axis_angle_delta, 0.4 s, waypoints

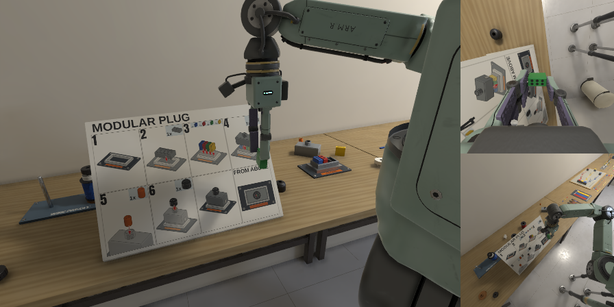R 600 -14 202, 0 0 -100, -98 19 0, 33. Base. Camera 161 189 390, 89 -26 -38, -30 -95 -5

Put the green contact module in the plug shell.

position: 0.0 0.0 0.0; rotation: 0.53 0.06 -0.85 0.1; gripper: 2.9
base: 1.1 -2.0 0.0
